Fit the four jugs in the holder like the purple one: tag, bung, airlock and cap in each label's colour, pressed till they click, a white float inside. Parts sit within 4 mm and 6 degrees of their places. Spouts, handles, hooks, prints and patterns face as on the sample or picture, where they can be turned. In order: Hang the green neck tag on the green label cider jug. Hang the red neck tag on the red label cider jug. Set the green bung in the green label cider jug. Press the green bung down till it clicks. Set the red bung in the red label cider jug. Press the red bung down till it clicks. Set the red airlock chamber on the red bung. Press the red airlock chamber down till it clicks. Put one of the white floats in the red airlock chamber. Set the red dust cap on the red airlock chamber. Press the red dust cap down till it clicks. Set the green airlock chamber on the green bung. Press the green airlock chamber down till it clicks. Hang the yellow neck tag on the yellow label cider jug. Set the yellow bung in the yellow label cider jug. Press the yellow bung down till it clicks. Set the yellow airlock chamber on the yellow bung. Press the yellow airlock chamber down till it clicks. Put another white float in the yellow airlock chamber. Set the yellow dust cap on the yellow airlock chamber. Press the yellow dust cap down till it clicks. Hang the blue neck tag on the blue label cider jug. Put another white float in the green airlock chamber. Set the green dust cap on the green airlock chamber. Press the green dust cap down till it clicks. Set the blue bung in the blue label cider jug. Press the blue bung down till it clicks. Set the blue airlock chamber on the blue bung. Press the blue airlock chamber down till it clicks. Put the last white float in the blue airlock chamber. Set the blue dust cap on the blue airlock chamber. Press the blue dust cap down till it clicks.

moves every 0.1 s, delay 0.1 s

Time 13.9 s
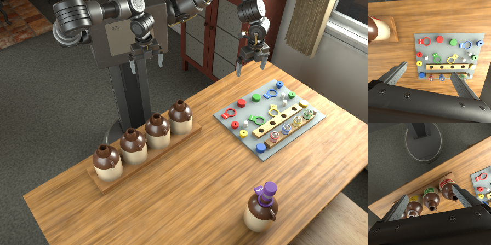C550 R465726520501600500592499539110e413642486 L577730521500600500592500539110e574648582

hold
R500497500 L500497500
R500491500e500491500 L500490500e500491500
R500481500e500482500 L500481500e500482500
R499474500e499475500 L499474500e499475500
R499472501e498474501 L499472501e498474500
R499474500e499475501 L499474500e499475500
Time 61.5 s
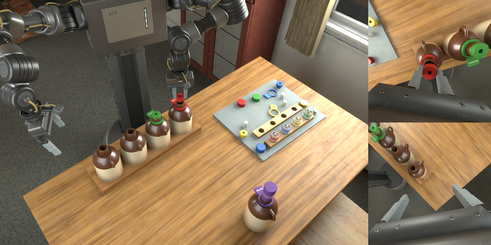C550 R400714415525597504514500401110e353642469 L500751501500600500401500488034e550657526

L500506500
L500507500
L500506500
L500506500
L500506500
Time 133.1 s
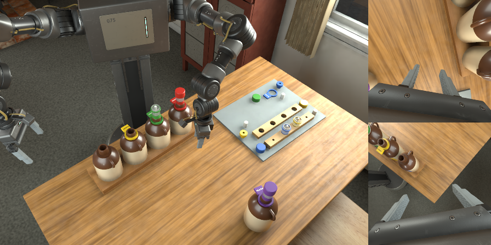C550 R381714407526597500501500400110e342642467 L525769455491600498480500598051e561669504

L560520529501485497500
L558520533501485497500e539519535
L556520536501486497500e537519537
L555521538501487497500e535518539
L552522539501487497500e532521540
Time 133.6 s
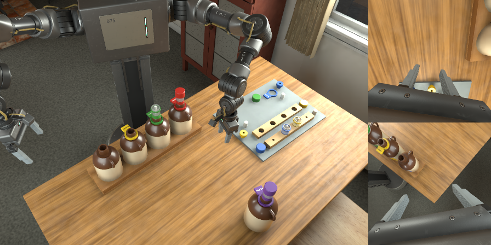C550 R381714407526597500501500400110e343642467 L553779470496600498457500590051e579677521

L549524541501488498500
L543524538501489498500
L534522531501491498500
Re500499500 L523518522501494499500e510515520
L513514513501497499500e506516512
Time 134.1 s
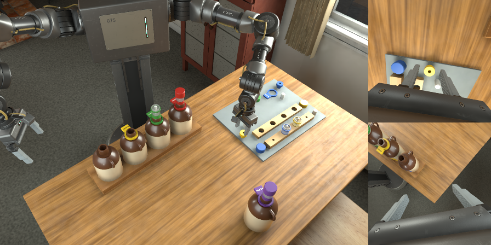C550 R382714407526597500501500400110e343642467 L574790488500600500442500581051e589685536

L506509506
L502505502
hold
hold
hold
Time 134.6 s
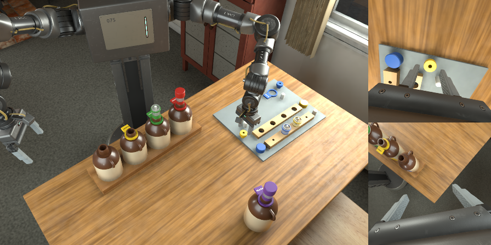C550 R381714407526597500501500400110e342642467 L576793490500600501440500580051e590688538

L499507500499499500500
L498515500
L499520500
L499517500
L500512500
L500507500
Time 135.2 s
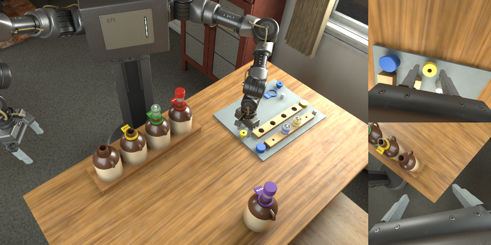C550 R382714407526597500501500400110e343642467 L576800490500600500440500580051e589693537

L500503500
hold
hold
hold
L500500500500500500479
hold
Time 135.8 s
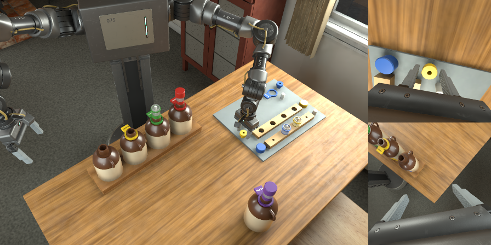C550 R381714407526597500501500400110e343642467 L576801490500600500440500580051e588693537

hold
hold
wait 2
L499496500500500500493
L498488499
L491477494
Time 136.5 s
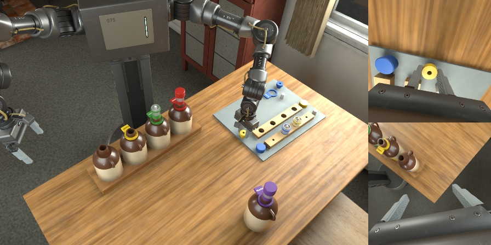C550 R382714407526597500501500400110e343642467 L576800490500600500440500580036e589692537

L478466488
L464461481
L453460476
L447463474
L444466473e476480463
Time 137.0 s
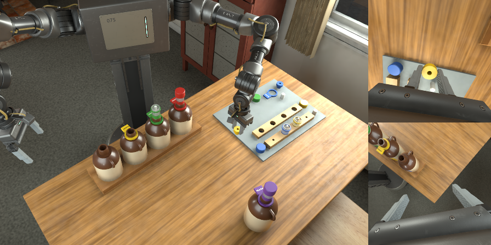C550 R381714407526597500501500400110e343642467 L561784482500600499440501580036e584684528

L442469475e471482461
L440471476e467482460
L439472478e466483463
L437472478e458476461
L437475480e456475464
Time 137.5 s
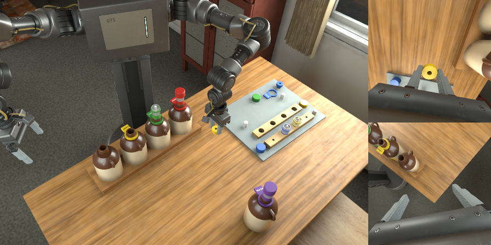C550 R382714407526597500501500400110e343642467 L533769470500600500440501580036e568675510

L436475481e455478467
L435477484e453481470
L435477486e449477473
L434478487e447478476
L433480489e446483479
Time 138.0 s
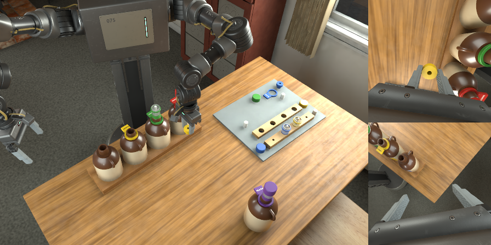C550 R382714407526597500501500400110e343642467 L502758462500600500440500580036e544664495

L432481491e446488482
L432482494
L432484496e440486489
L433486498e438485493
L437491500e443490496
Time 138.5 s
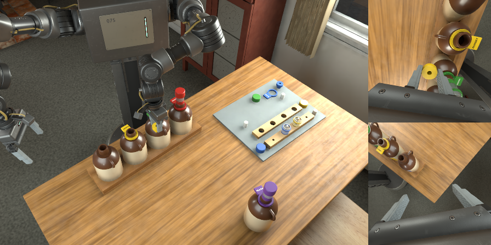C550 R381714406526597500501500400110e343642467 L470750458500600500440500580036e516658488

L447496501e452498498
L460502502
L476506501
L489506501
L497504500
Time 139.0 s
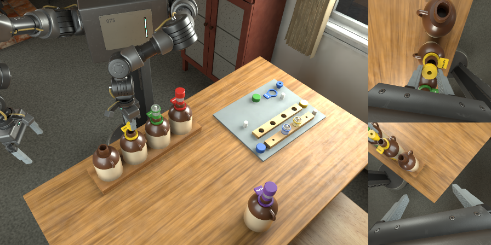C550 R381714407526597500501500400110e343642467 L449749459501600500440501580036e500658487

hold
hold
hold
L500501500
L500502501
L500504501500500501500
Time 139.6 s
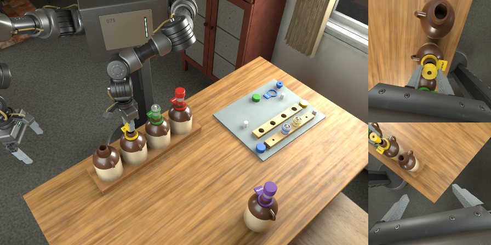C550 R381714407526597500501500400110e343642467 L449750459500600500440500580036e499659487

L500505501
L501506500
L501506500
L500506500
L500506500
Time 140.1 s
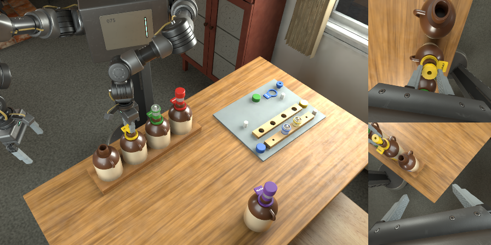C550 R381714407526597500501500400110e343642467 L449753459499600500440500580036e500661486

L500507500
L500507500
L500505500
L500503500
L500502500
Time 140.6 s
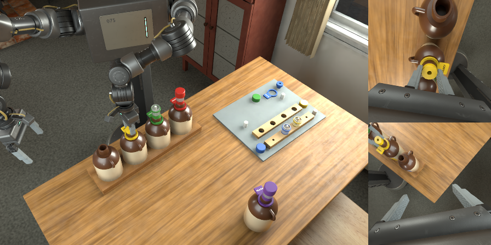C550 R381714407526597500501500400110e343642467 L449756459500600500440500580036e500663486

L500501500
hold
hold
L500500500500500500510
hold
hold
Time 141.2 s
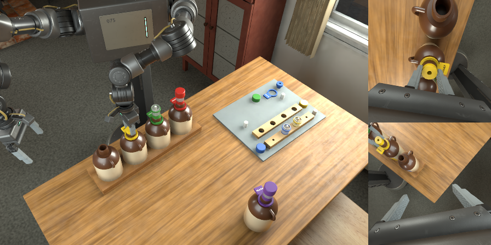C550 R381714407526597500501500400110e343642467 L449756459500600500440500580046e500663486

hold
L500499500
L500494500
L501489500
L501489501
L501493501
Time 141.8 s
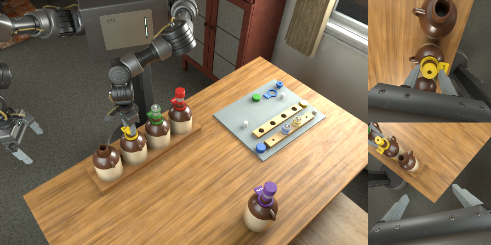C550 R381714407526597500501500400110e343642467 L449754459499600500440500580046e500661486

hold
hold
L500500500500500500471
hold
hold
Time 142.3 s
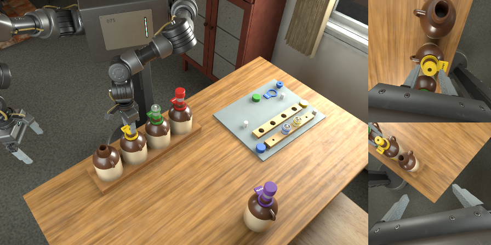C550 R381714407526597500501500400110e343642467 L449752459499600500440500580035e500661486

hold
hold
L501502500
L501504500
L500508500
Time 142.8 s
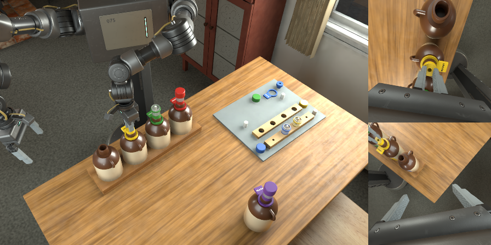C550 R381714407526597500501500400110e343642467 L449753459500600500440500580017e500661486

L500511500
L500514501
L500518500
L500520500
L500521500
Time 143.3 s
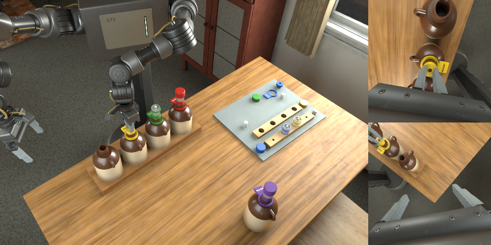C550 R381714407526597500501500400110e343642467 L449754459499600499440500580017e500662486

hold
hold
L500510500
L500499500
L500490500
L503480501
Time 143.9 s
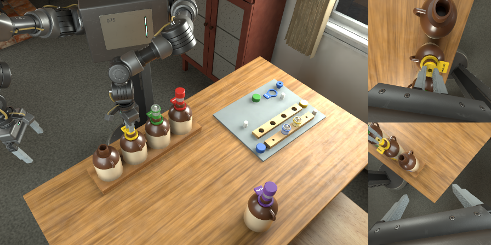C550 R381715406526597500501500400110e343642467 L449753459500600500440500580017e500661486

L514467505499499500500
L527459508499497501540
L545461511499495501500
L558471513499493502500
L566483514499492502500
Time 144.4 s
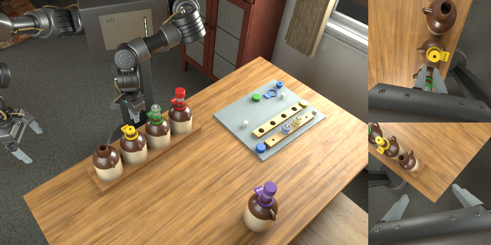C550 R381714407526597500501500400110e343642467 L461738462499600498436501577025e517650491

L569490516499492502500e569490522
L569497517499492501500
L569500517499492501500
L568504516499492501500
L569507515499492501500
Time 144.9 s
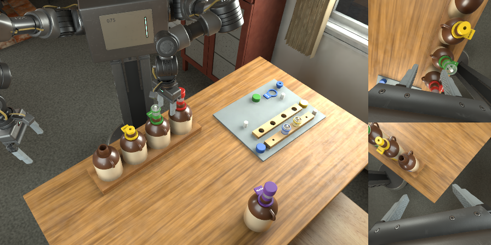C550 R381714407526597500501500400110e343642467 L493735469496600496427500568057e550649503

L569510516499492501500
L569511516499492501500
L568512517499492501500e549512544
L567513516499492501500
L567514516498492501500
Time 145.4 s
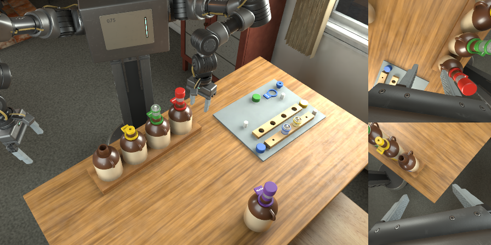C550 R382714407526597500501500400110e343642467 L526740477495600493418500558057e576655524

L567515515498492500500
L567517516498492500500
L567518516498492501500e527518546
L566518516498492501500
L567518515498492500500
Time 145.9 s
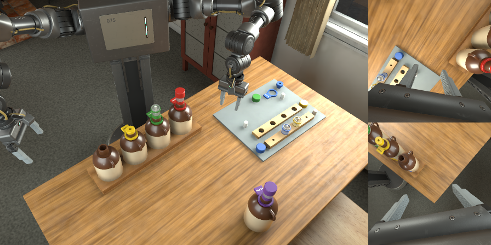C550 R382714407526597500501500400110e342642467 L558747485494599489411500546057e591664547

L566520515498493500500
L566521515498493500500
L566522515498492500500
L565522515498492500500
L565522515498492500500e504511516
